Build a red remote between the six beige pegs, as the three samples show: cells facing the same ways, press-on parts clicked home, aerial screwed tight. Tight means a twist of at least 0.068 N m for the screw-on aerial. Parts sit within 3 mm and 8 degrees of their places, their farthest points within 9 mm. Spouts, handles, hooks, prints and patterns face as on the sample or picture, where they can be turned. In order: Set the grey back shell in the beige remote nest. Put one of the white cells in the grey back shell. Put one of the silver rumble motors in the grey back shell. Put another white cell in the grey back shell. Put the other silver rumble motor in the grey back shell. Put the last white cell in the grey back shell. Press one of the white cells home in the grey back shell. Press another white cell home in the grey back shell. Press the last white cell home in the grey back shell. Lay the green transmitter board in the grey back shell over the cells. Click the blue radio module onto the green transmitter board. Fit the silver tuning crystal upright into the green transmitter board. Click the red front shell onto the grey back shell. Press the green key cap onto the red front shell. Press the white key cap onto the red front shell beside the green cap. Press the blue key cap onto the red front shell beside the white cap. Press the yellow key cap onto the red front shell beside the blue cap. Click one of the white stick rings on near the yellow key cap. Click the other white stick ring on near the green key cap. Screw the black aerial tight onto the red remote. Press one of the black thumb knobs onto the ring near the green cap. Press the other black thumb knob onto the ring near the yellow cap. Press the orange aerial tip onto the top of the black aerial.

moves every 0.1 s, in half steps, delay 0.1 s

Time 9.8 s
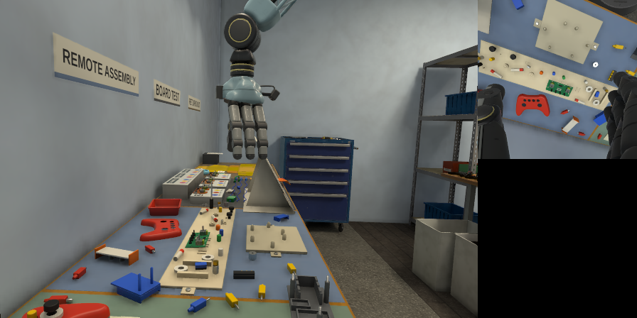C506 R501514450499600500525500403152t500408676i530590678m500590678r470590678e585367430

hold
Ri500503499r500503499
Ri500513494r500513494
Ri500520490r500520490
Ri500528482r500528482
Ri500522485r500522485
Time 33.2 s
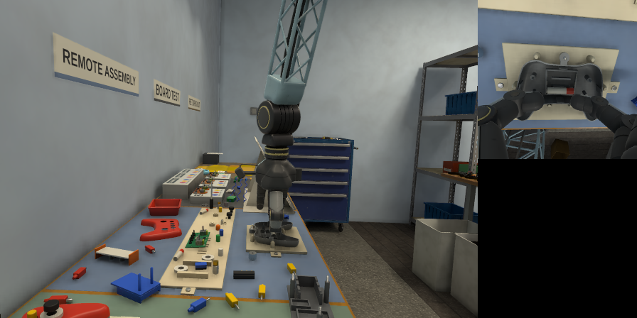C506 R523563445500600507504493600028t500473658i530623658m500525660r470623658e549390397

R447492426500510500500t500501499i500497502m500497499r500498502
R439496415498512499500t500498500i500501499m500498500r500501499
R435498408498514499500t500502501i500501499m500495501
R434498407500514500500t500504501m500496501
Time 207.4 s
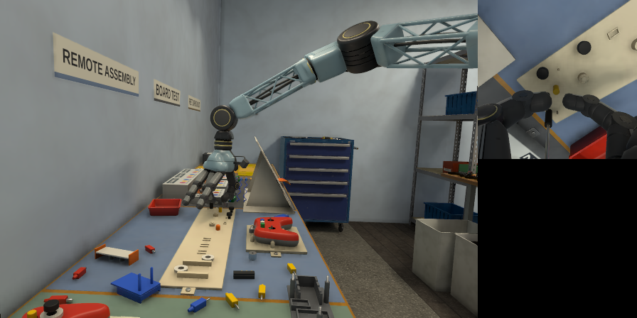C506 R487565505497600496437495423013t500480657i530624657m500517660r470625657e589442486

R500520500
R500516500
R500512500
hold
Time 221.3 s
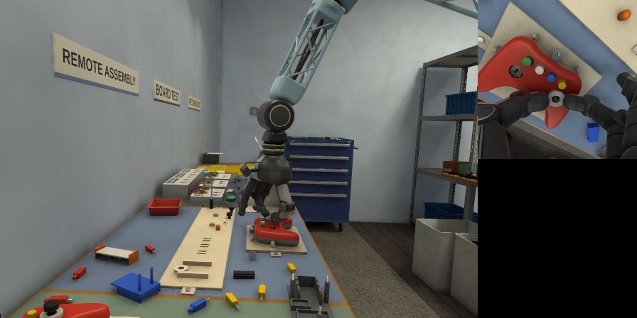C506 R523563458498600503447497585017t500477657i530594676m500517659r470607671e579392455

R500516500t500509496m500486493
R500518500t500511496m500483492
Rt500512495m500481491
Rt500514494m500478489
Rt500515493m500477488
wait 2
R502518501
R502520501
R500522500
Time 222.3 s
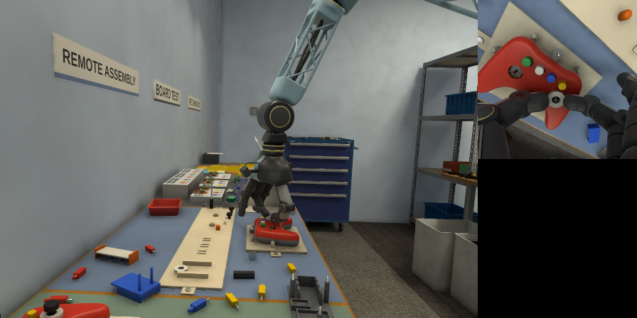C506 R523563457498600503447497585017t500477657i530594676m500518659r470607671e579393455

R500524500
R500524500498500499500
Rt500516493m500476488
hold
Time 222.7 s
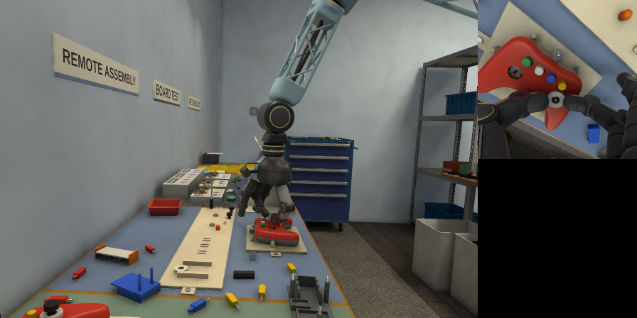C506 R523564457498600502447497585018t500477656i530594676m500518658r470607671e579393456

hold
hold
R502514501t500508497m500487495r500501500
R502504501t500500499m500499500e501502502
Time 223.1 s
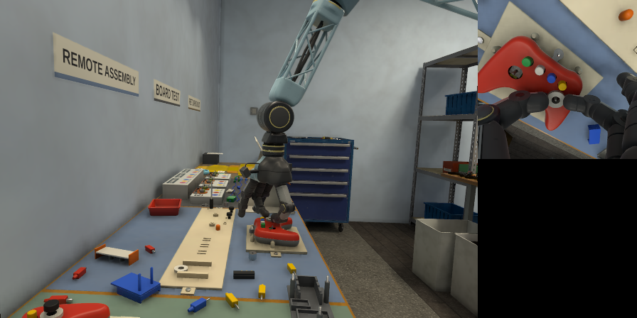C506 R523564457498600502447498585018t500476656i530594676m500518658r470607671e579393456

R502498501t500499500m500501500e504498501
R502492501r500500501e506494500
R501484498t500498500m500502500r500498502e509488498
R499476498i500512494m500503501r500507495e511484497
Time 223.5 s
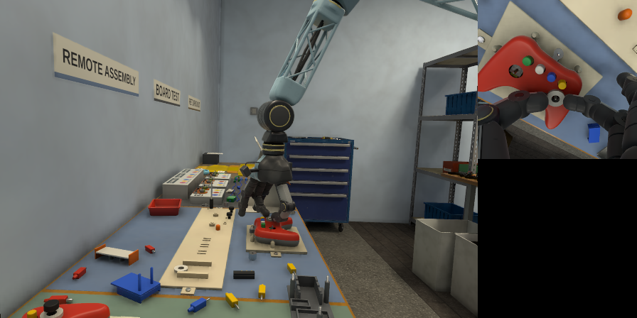C506 R523562457498600502447498585019t500476656i530594676m500518658r470607671e581392456

R493470494t500495501i500517491m500507501r500510493e512480495
R486468483500504500500t500497501i500521488r500513490e506480487
R469476464500516500500i500515490m500505501r500510492e484484470
R454486445500528500500i500512491r500508493e460492453
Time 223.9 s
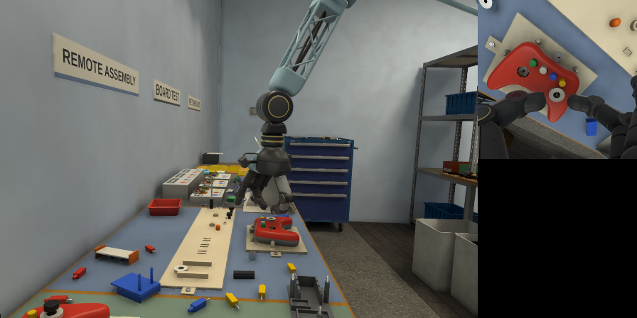C506 R521556455498600502449497586028t500472657i530613666m500524659r470617664e582389455

R438498427502544501500i500509493r500506495e438500434
R432506419502556499500
R431508415502566499500i500504497r500502498
R429508414502572501500
